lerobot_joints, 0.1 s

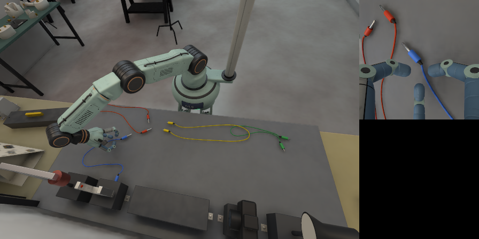R joints 40 57 44 8 105 3, 400 -345 40, -40 38 -83, 59 -59 -55, 30, tips 0 -23 133, 20 12 132, -20 12 132. Torso joints 205. Base. Camera 683 114 753, -51 -18 -84, -18 98 -9
{"j1.pos": 40.2, "j2.pos": 56.9, "j3.pos": 43.8, "j4.pos": 7.7, "j5.pos": 105.0, "j6.pos": 2.6, "grip.pos": 21, "thumb_x.pos": 0.0, "thumb_y.pos": -22.7, "thumb_z.pos": 132.9, "index_x.pos": 20.0, "index_y.pos": 11.9, "index_z.pos": 132.4, "middle_x.pos": -20.2, "middle_y.pos": 12.1, "middle_z.pos": 132.5, "t1.pos": 205.1, "forward.pos": 0.0, "left.pos": 0.0, "turn_left.pos": 0.0}

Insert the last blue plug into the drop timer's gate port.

{"j1.pos": 40.1, "j2.pos": 57.2, "j3.pos": 43.3, "j4.pos": 7.6, "j5.pos": 105.4, "j6.pos": 2.7, "grip.pos": 21, "thumb_x.pos": 0.0, "thumb_y.pos": -22.6, "thumb_z.pos": 133.0, "index_x.pos": 19.8, "index_y.pos": 11.9, "index_z.pos": 132.4, "middle_x.pos": -20.0, "middle_y.pos": 12.0, "middle_z.pos": 132.4, "t1.pos": 205.1, "forward.pos": 0.2, "left.pos": 0.0, "turn_left.pos": 0.0}
